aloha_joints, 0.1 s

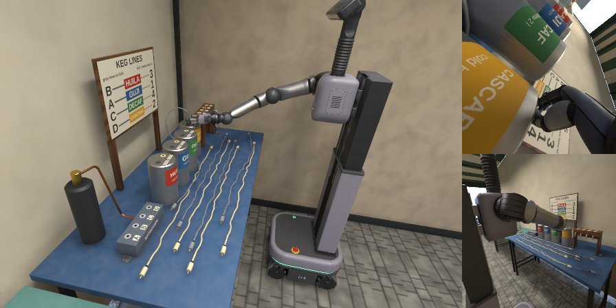R joints 70 5 82 43 -64 27 -108, 747 62 227, 98 -18 -9, 19 96 20, 7, tips 9 33 104, 19 54 107, 5 52 106, -8 36 47. Torso joints 808. Base. Camera 310 1262 726, 14 -86 -48, -98 -19 5
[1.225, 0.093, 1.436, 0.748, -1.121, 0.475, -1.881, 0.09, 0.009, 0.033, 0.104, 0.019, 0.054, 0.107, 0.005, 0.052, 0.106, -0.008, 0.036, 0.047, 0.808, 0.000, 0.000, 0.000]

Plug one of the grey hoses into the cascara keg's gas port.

[1.212, 0.074, 1.410, 0.691, -1.173, 0.446, -1.814, 0.00, 0.015, 0.050, 0.097, 0.018, 0.039, 0.102, 0.005, 0.041, 0.102, -0.008, 0.036, 0.047, 0.807, 0.000, 0.000, 0.000]
